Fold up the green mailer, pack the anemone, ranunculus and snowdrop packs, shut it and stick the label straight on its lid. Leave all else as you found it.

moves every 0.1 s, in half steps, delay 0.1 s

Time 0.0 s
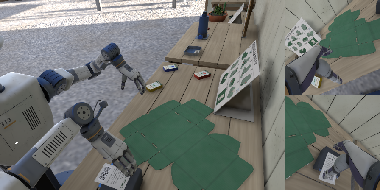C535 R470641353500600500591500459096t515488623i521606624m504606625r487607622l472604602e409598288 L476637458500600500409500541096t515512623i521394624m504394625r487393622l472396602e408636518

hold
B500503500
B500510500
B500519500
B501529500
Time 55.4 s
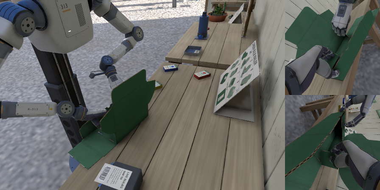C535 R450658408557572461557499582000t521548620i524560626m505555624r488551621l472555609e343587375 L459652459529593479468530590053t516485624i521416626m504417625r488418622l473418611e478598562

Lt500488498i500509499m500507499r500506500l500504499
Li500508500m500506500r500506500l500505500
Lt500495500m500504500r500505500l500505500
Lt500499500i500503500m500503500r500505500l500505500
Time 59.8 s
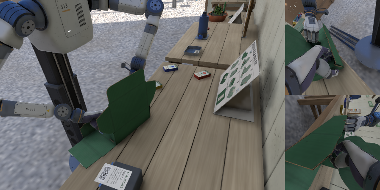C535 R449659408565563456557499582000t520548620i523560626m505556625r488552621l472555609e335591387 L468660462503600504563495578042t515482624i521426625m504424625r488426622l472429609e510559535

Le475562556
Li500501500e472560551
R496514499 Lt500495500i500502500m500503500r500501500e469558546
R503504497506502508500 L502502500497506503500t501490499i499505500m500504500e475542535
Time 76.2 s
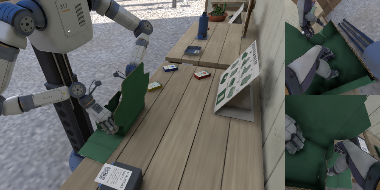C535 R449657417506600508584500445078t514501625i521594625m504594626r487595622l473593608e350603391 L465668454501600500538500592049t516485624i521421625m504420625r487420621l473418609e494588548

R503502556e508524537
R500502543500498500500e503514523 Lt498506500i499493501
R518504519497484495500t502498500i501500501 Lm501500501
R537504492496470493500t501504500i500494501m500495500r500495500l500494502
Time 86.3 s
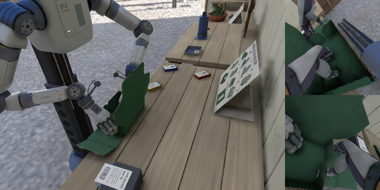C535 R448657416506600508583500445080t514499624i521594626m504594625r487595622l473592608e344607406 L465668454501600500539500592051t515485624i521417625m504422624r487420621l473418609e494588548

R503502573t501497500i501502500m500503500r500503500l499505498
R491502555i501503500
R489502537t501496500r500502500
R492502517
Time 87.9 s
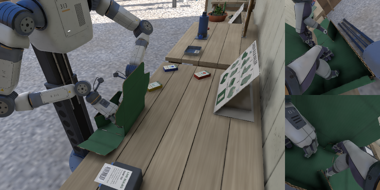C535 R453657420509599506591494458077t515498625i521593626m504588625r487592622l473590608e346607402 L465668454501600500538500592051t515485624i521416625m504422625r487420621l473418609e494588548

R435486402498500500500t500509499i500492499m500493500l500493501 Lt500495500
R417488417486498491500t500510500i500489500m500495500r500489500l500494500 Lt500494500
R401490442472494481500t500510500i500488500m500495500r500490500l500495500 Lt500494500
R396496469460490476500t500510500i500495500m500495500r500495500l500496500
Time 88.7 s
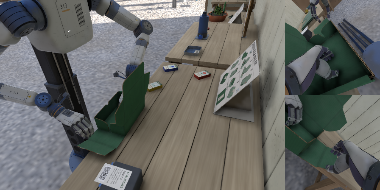C535 R421654399535590475589459478045t515516625i521576625m504577625r487578622l473579609e312582428 L465668454500600500538500592050t515485624i520416625m504422625r487420621l473418609e494588548

R463536483479472483500t500507499i500496500m500498500e550536674
R472534481480470481500t500498500i500502500m500500501e557542606
R480530481482472479500e546540540 Lt500495500i501505500m500501500
R489520485489482485500m500501500e525526508 Lt500494500
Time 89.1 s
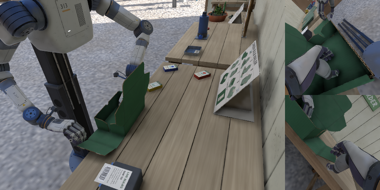C535 R415660395552581472584447502043t515518624i521576625m504577626r487578622l473579609e321590452 L465668454500600500538500592050t515484624i520416625m504422625r487420621l473418609e494587548

Re509510498
R504502499500498500500
Lt500494499
Lt500495499i500504500m500499500
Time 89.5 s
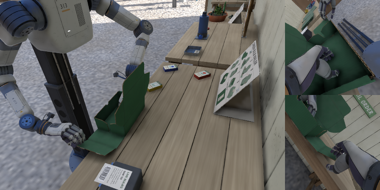C535 R415661395555579472583444506045t515517624i521577625m504577625r487578622l473579609e322591451 L465668454501600500538500592050t515485624i521416625m504423625r487420621l473418609e494587548

R518500492500496500500 Lt500497500
R546500480500486500500
R559500475500480500500
R552496479500480500500 Lt500495500
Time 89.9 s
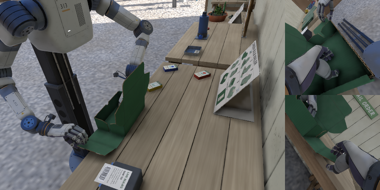C535 R422661392557579476582444512045t515517624i521577625m504577625r487578622l473579609e322594442 L465668454501600500538500592050t515485624i520416625m504422624r487420621l473418609e494588548

R534482496504484501500 Lt500494500i501505501m500500501
R521460509512484503500
R515442522518486502500
R516432526518488502500 Lt500495500
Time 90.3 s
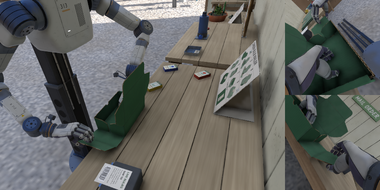C535 R427654393558580488581444518045t515517624i521577625m504577625r487578622l473579609e318591428 L465668454500600500538500592050t515485624i520417625m504422625r487420621l473418609e494587548

R521430534518492500500
R523430540516496502500 Li500504500
R525440549514500503500 Lt500496500
R532446557509500506500t500501500
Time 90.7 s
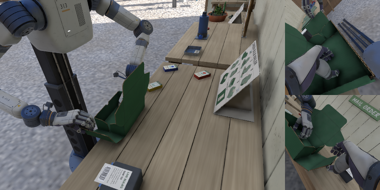C535 R430641402557582498581444514046t515516624i521577625m504577625r487578622l473579609e313582416 L465668454500600500538500592050t515485624i520417625m504423625r487420621l473418609e494587548

R537456562508502508500t500504500i500499500m500499500r500494500l500494500 Li501503500m500499500
R539466569510504509500t501512498i500495499m500497499
R539478571510506511500t502522496i499490499m500494499r500497500l500497500
R538490573507508514500t504533490i499483497m500490498
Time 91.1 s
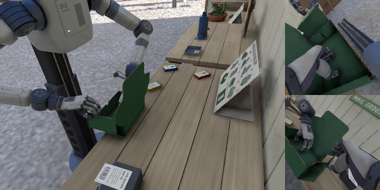C535 R437634416553585503585447509032t515526623i521572624m504574625r487573622l473574609e319575390 L465668454501600500538500592050t515485624i521417625m504422625r487420621l473418609e494587548

R533500567503508515500t504529490i499484497m500490498
R529508562501506515500t500483504i501506502m500502501l500501500
R522508546502504511500t498467508
R513504524t498472507 Lt500495500
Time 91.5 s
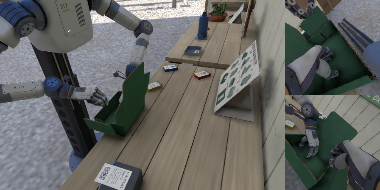C535 R442634428545590501589455504027t516528623i521569625m504571625r487573622l472575609e331583383 L465668454501600500538500592050t515485624i521416625m504422625r487420621l473418609e494587548

Rt499492501i500504500 Li500504501
hold
hold
R486500462518512494500t500496500i500506500m500506500r500506500l500506500 Li500504500
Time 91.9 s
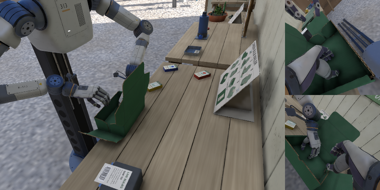C535 R443634429544590502590456504038t515520624i521573625m504573625r487573622l472575609e331584383 L465668454500600500538500592050t515485624i520417625m504422625r487420621l473418609e494587548

R470496425534522487500t500489500i500511500m500512500r500511500l501509500
R457496404545528484500t500490500i500510500e398450595 Lt500494500i500505500m500501500
R455498401547528484500
R451502392549532483500l499503500
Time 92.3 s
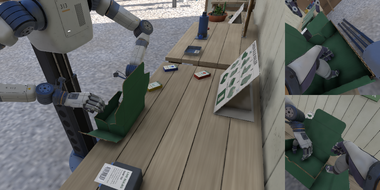C535 R436633413554582517583450476059t515510624i521583625m504584625r487584622l473584609e314576399 L465668454501600500538500592050t515485624i520417625m504422625r487420621l473418609e494588548

R449506385552534481500l499503500e470534688
R447518383556536480500e504544641 Lt500495499i501504500
R451534386558538479500 Lt500496500
R461558396556536480500 Lt500497500
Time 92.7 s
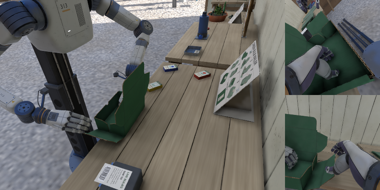C535 R426636391570565531567457439060t515509624i521584625m504584625r487584622l472587609e312583428 L465668454501600500538500592050t515485624i520416625m504423625r487420621l473418609e494588548

R471578415550534481500 Lm500499500
R491592459536524486500 Li500504500
R516596512518512494500
R532584549506504499500
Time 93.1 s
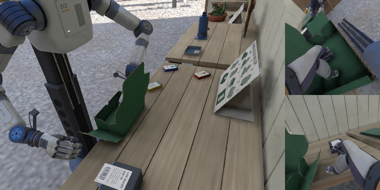C535 R423652382581549533551469420060t515509624i521584625m504584625r487584622l472587609e323596433 L465668454501600500538499592050t515485624i520417625m504422624r487420621l473418609e494588548

R535562562
R533542561500500502500 Lt500495500
R531528559 Lm500500501
R527510550495494497500
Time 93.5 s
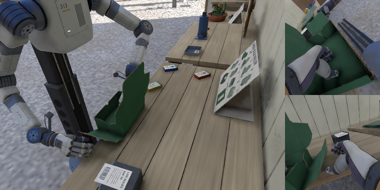C535 R429662394581549533551470419060t515509624i521584625m504584625r487584622l472587609e329601441 L465668454501600500538499592050t515485624i520416625m504422624r487420621l473418609e494588548

R523490542488486489500
R519470533477478482500e499502487
R517460533466472478500e489498467 Lt500496500
R518458535457468482500e482492453
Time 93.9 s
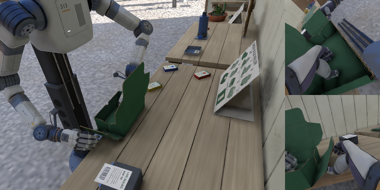C535 R433657402581545537556453432060t514509624i521584625m504584625r487584622l472587609e329601440 L465668454501600500538499592050t515485624i520417625m504422625r487420621l473418609e494588548

R519460539454466487500
R522462546450468494500 Lt500496500
R523468553444472501500t502500500
R521476550448476504500
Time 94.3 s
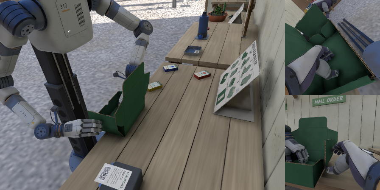C535 R437650411576554536565432466060t514509624i521584625m504584625r487584622l472587609e326599434 L465668454501600500538499592050t515485624i520417625m504423625r487420621l473418609e494588548

R519484543455482506500
R514490528470488505500
R507496512485494503500
hold
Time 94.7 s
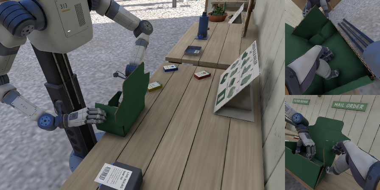C535 R439647417571564530569429488060t515509624i521584625m504584625r487584622l472587609e324597432 L465668454501600500538500592050t515485624i520417625m504423625r487420621l473418609e494588548

hold
Rt501500500
hold
R504502501
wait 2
R504502501500498502500
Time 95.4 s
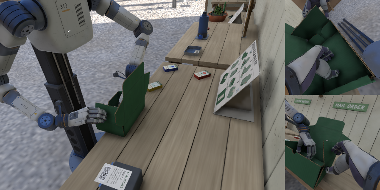C535 R439648418571564530569428489060t515509624i521584625m504584625r487584622l472587609e324597433 L465668454501600500538500592050t515485624i520417625m504423625r487420621l473418609e494588548

R508502508489488510500
R513502513477474517500
R515504516471458520500
R512504517471448520500e519476338
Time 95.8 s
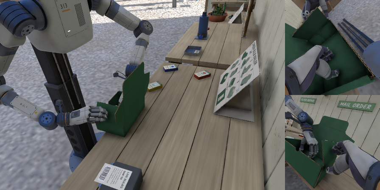C535 R440648420562572531575433504060t515509624i521584625m504584625r487584622l472587609e323595417 L465668454501600500538500592050t515485624i520417625m504422625r487420621l473418609e494588548

R514506520469440526500e547464310
R513508522466440531500t500502500l500499500e579448293
R510512521463442534500t500501500i501498500m500499500e604444311
R504516517461446534500i501499500m501500500r500497500l500496500e604464370
